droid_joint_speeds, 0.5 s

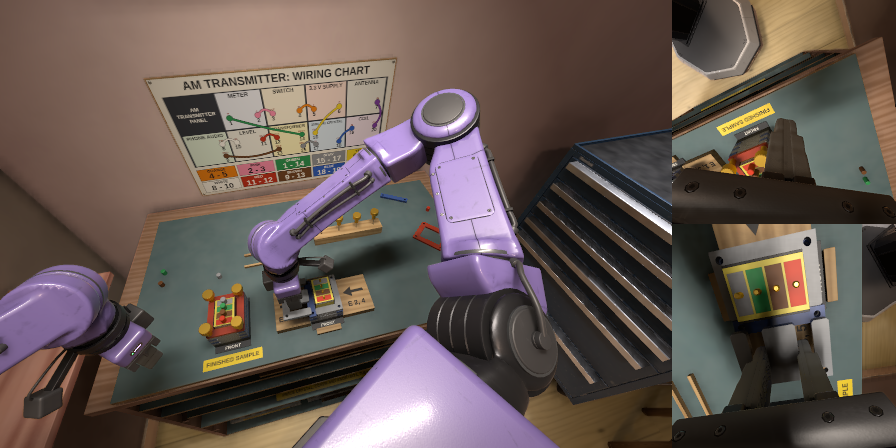R joints 121 45 44 126 -64 -74 31, 389 -182 82, -2 -5 -100, -87 49 0, 31. L joints 104 37 77 114 -52 -98 38, 430 88 162, 0 0 -100, 91 41 0, 0. Torso joints 763. Base. Head -43 48. Camera 108 -55 663, 49 -46 -74, -68 -73 0

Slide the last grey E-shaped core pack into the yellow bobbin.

[0.00, 0.05, -0.04, 0.03, -0.06, 0.01, -0.01, 1.00, 0.00, 0.00, 0.00, 0.00, 0.00, 0.00, 0.00, 1.00, 0.000, 0.000, 0.000, 0.000, 0.00, 0.00]
